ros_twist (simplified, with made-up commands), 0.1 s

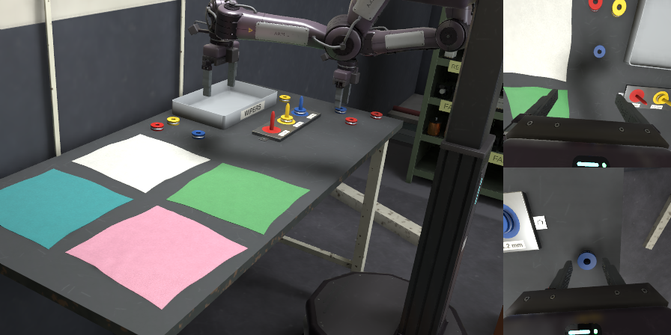R 364 -284 37, 0 0 -100, -1 -100 0, 56. L 522 266 185, 0 0 -100, 0 -100 0, 110. Base. Camera -303 1568 671, 43 -80 -43, -86 -51 8

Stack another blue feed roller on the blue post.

right_twist: {linear: {x: -0.003, y: 0.001, z: -0.028}, angular: {x: 0.00, y: 0.00, z: 0.00}}
right_gripper: {position: 0.056}
left_twist: {linear: {x: 0.000, y: 0.000, z: 0.000}, angular: {x: 0.00, y: 0.00, z: 0.00}}
left_gripper: {position: 0.110}
cmd_vel: {linear: {x: 0.000, y: 0.000}, angular: {z: 0.00}}
